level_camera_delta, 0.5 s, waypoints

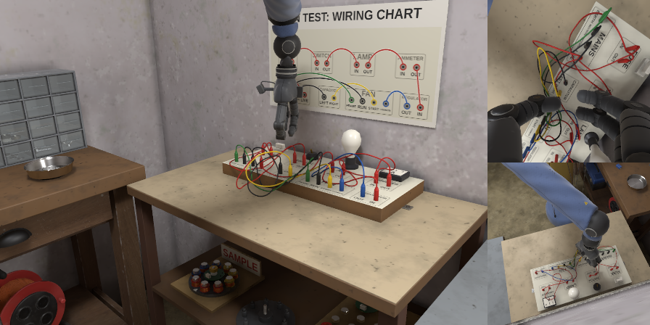R 108 340 1233, -4 100 3, 31 -1 95, 24, tips 0 -24 158, 15 22 160, -15 23 160. Base. Camera 496, -1 32 95, 100 4 0

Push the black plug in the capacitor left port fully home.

R497506502498499496500t500501499i500500500m500500500 B500500501
